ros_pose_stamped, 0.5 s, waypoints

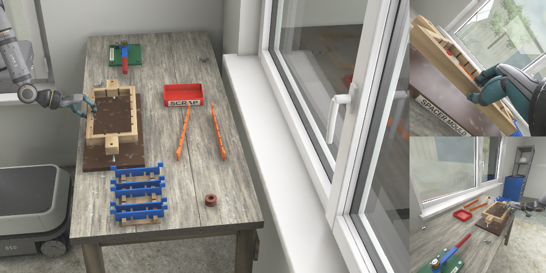R 433 -336 82, 53 -1 -85, 85 2 53, 16, tips 13 23 104, 20 52 106, 5 52 106. Base. Camera 626 -1922 1151, 10 79 -60, 99 -12 1
pose: {position: {x: 0.4329, y: -0.3359, z: 0.0819}, orientation: {x: 0.674, y: 0.686, z: 0.187, w: 0.201}}
gripper: {position: 0.0158}
thumb: {thumb_x: 0.0131, thumb_y: 0.0234, thumb_z: 0.1042}
index: {index_x: 0.0197, index_y: 0.0518, index_z: 0.1057}
middle: {middle_x: 0.0049, middle_y: 0.0517, middle_z: 0.1057}
base: {forward: 0.0000, left: 0.0000, turn_left: 0.000}

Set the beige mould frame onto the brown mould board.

pose: {position: {x: 0.4340, y: -0.3359, z: 0.0806}, orientation: {x: 0.678, y: 0.679, z: 0.192, w: 0.207}}
gripper: {position: 0.0011}
thumb: {thumb_x: 0.0154, thumb_y: 0.0447, thumb_z: 0.0971}
index: {index_x: 0.0179, index_y: 0.0407, index_z: 0.1015}
middle: {middle_x: 0.0047, middle_y: 0.0397, middle_z: 0.0992}
